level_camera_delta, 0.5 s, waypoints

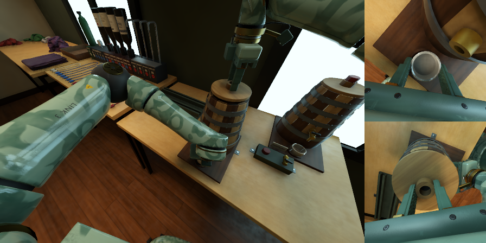R 166 197 371, 1 100 0, -5 0 -100, 33. L 88 467 254, 5 94 34, 99 -2 -11, 52. Base. Head 15 45. Camera 516, 0 71 70, 100 0 0

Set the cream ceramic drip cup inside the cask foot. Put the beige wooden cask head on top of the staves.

R500514499500500500491 L498511500500500500495 B500500500
